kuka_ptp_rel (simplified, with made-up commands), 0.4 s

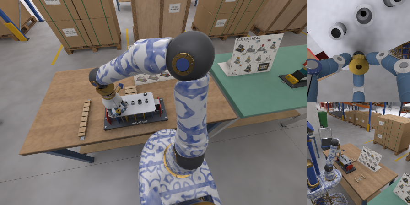R joints 0 21 52 113 -19 56 -148, 343 278 167, 0 0 -100, -87 -50 0, 24, tips 0 -21 146, 19 10 146, -16 9 146. Torso joints 523. Base. Camera 9 138 714, 54 -10 -83, -18 -98 0

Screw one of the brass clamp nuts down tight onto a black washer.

PTP_REL {A1 -0.68, A2 0.77, A3 -0.49, A4 0.64, A5 -0.88, A6 -1.11, A7 0.90}
GRIP(9.8)
